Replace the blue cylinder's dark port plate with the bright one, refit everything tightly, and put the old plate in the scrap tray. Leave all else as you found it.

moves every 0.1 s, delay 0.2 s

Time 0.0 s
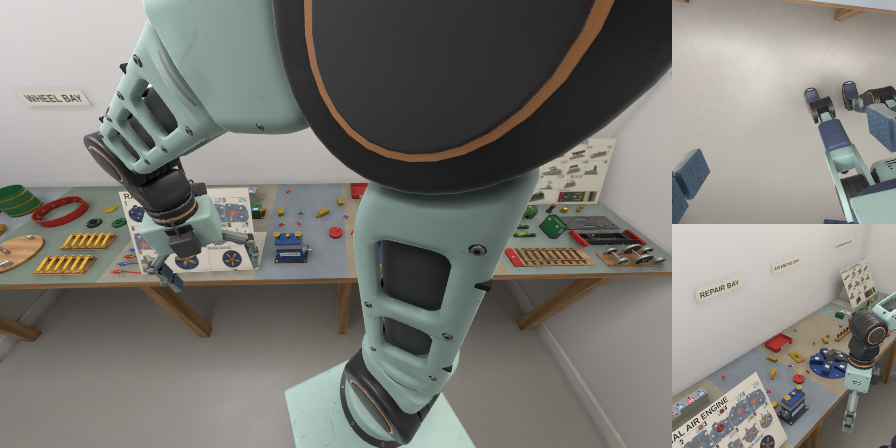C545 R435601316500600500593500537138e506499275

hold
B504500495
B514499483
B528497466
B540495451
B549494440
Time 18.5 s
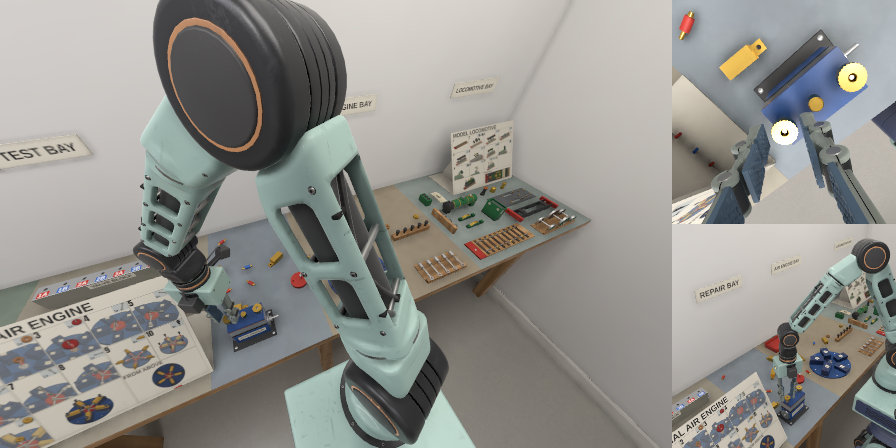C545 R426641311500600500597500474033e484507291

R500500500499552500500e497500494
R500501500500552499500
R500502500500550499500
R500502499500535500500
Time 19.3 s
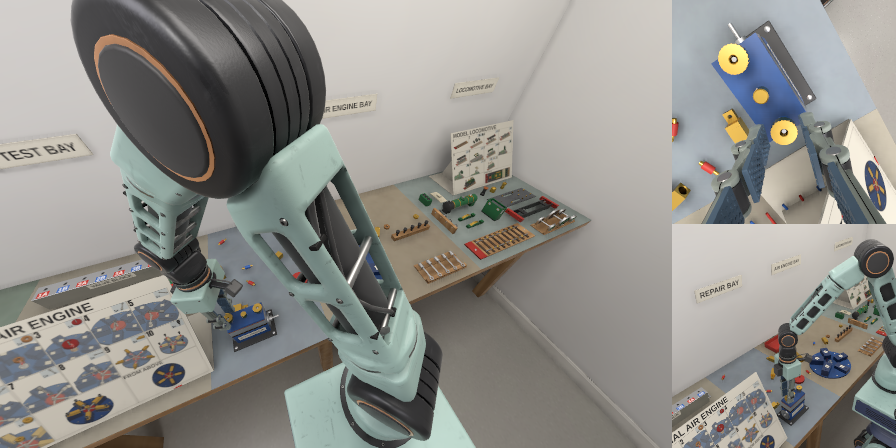C545 R426641311500600500508500400029e480507286

R501500500501453500500
R500500501500447500492
R500500501500446500500
R500500501500447500500
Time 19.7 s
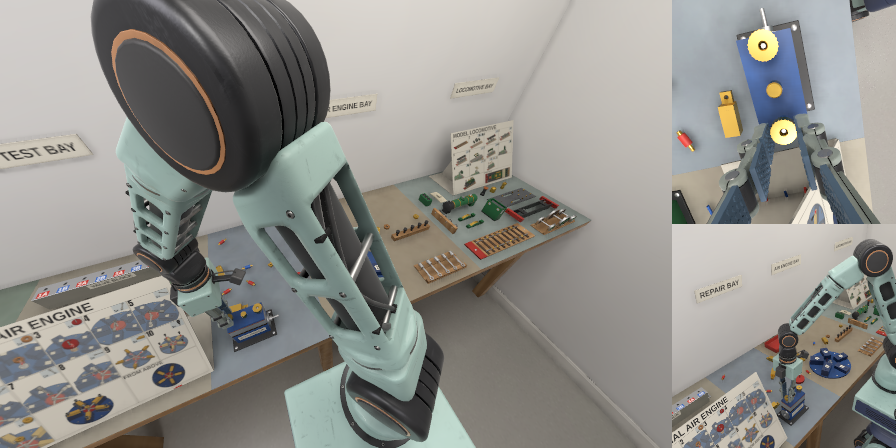C545 R426641311500600500560500420023e482507289

R500500501500446500500e506502515
R500500501500446500500
R500500501500446500500
R500500501500447500500
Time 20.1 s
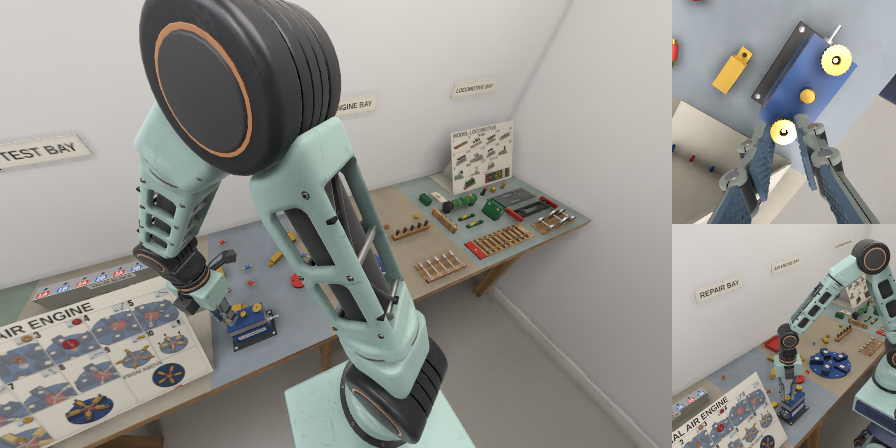C545 R426641311500600500598500479023e484508293

R500500501500447500500
R499500501500446500500
R499500501500446500500
R499500501500446500500
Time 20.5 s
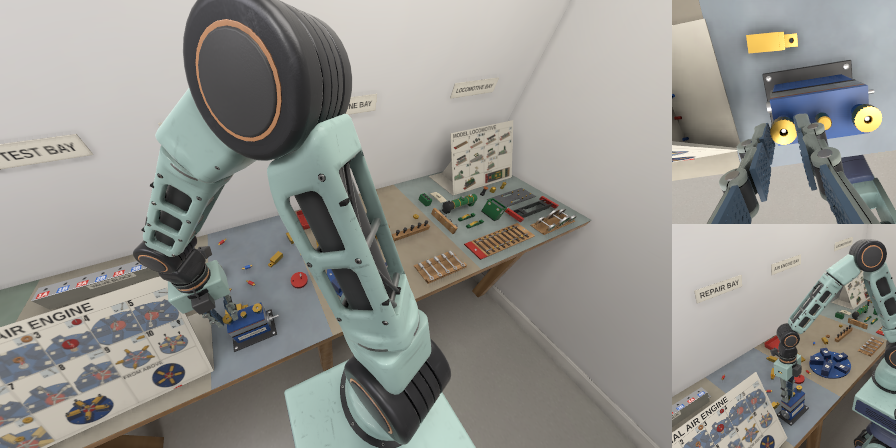C545 R426641311500600500576500564023e487509299

R499500501500446500500
R499500500500446501500e508506519
R499500500499447501500
R499500500499447500500
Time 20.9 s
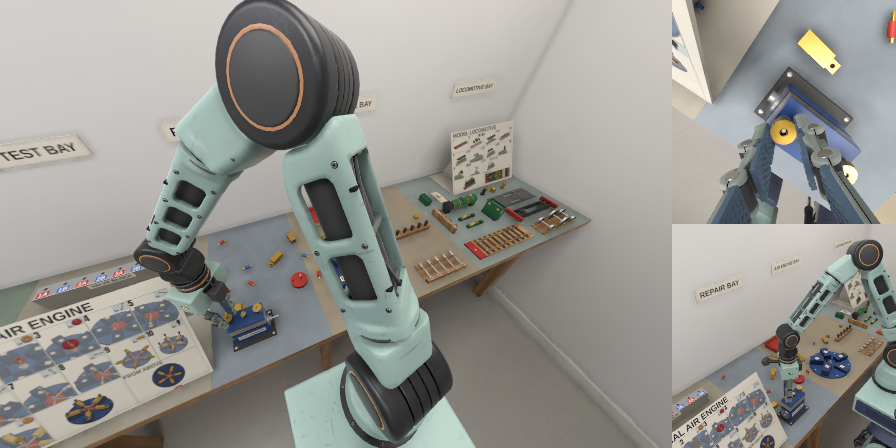C545 R426641311501600500505500600023e489511306

R499500500500446500500
R499500500500446500500
R499500500500446501500
R499500500499446501500
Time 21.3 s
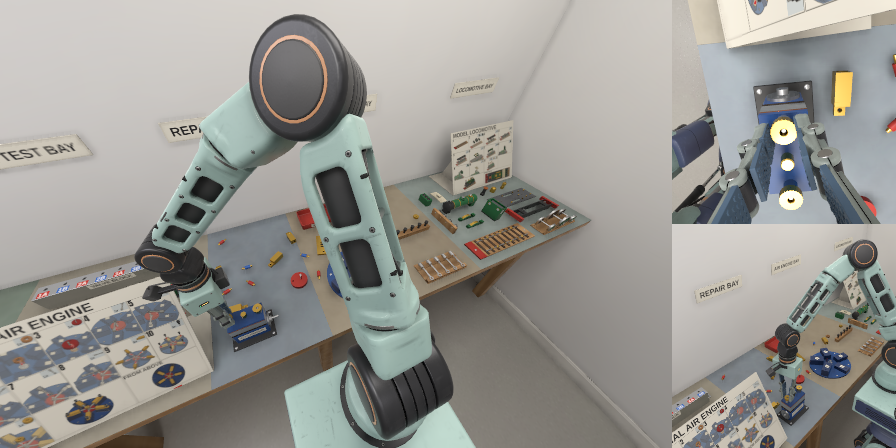C545 R426641311501600500431500572023e492515314

R499500500499447500500
R500500499500447500500e508516523
R500500499500446500500
R500500499499445500500
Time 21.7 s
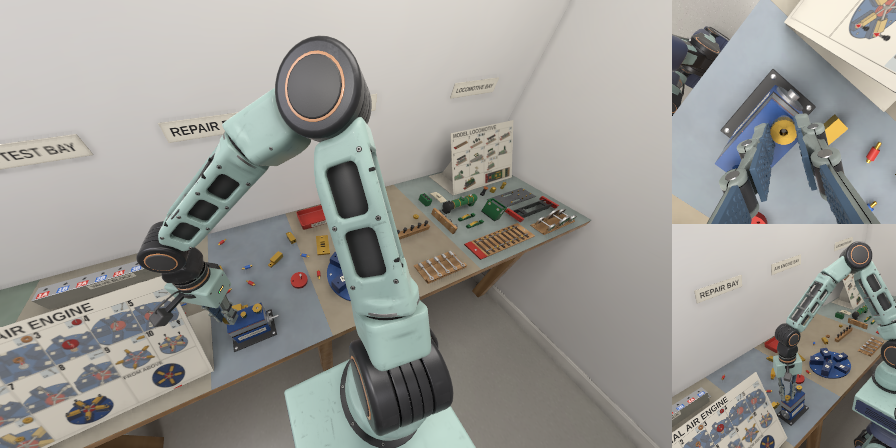C545 R426641311500600500400500500023e496520323

R500499500499450500500
R500499500499470501500
R500499500500489501500
hold
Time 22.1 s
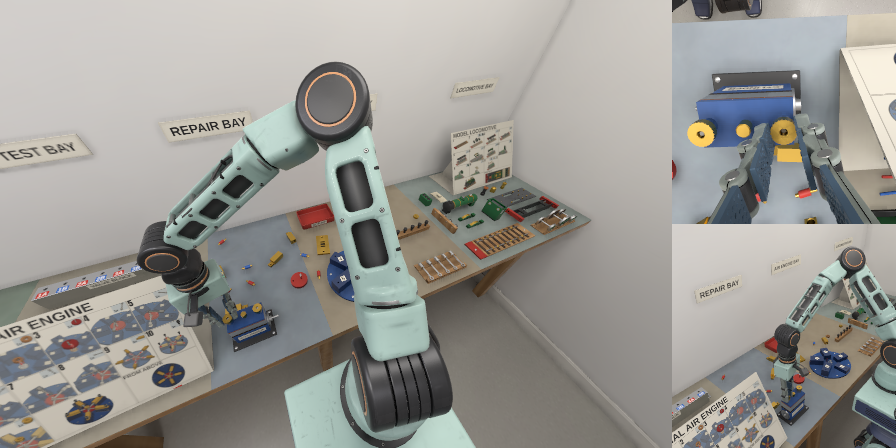C545 R426641311501600500427501431023e498526330

R500500500500500500500
R500499500500502500510
R500499500500508500500
R500499499500518500500
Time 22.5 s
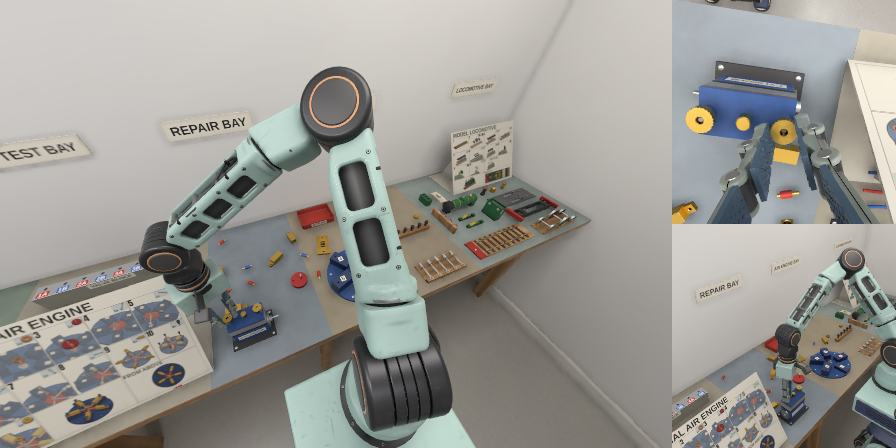C545 R426641311500600500430500429023e498526330

R500499499500533500500
R501498500500547500500
R501499500500552500500e495485482
R500500500499553500500
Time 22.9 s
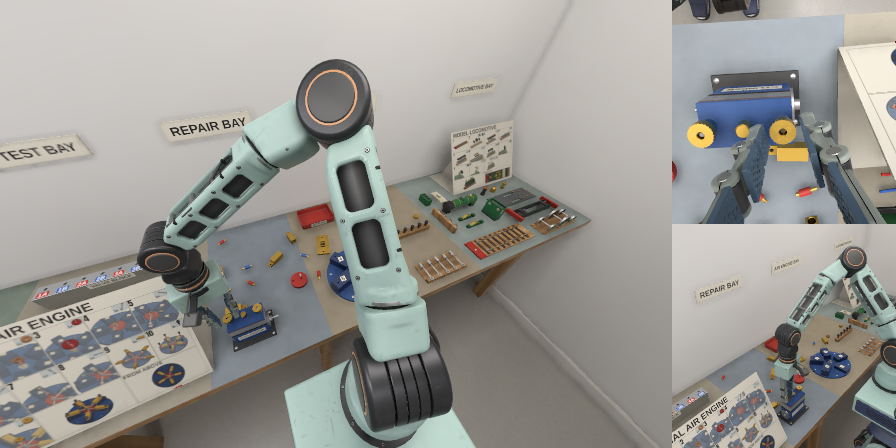C545 R426641311500600501413500451033e497523327

R500500500499554500500
R500499500500553499500
R500500500500553499500
R499500500500552500500
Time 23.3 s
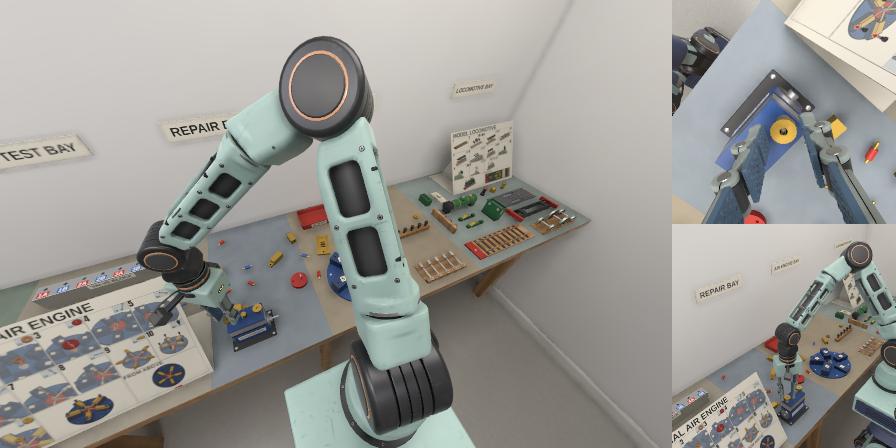C545 R426641311500600500404500529033e495517318

R500500500500554500500
R500500500500553500500
R500500500500553500500
R501500500500553500500e495495486
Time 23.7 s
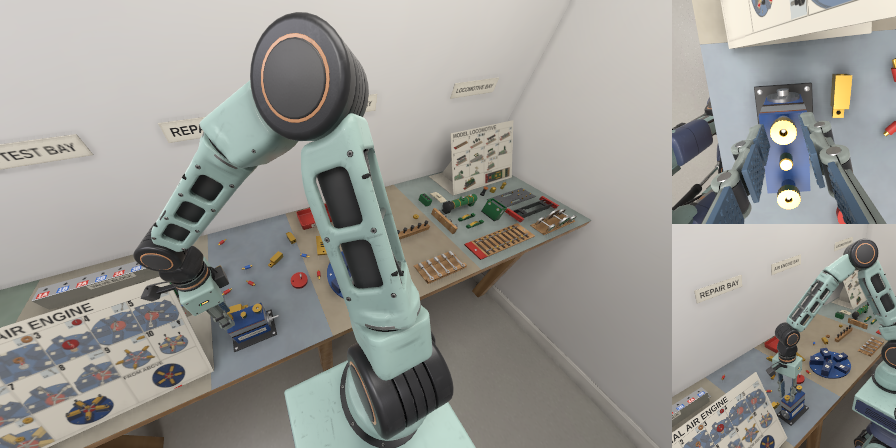C545 R426641311500600500464500593033e490511308

R500500500500553500500
R500500500500553499500
R500500500500553499500
R500500500500553500500
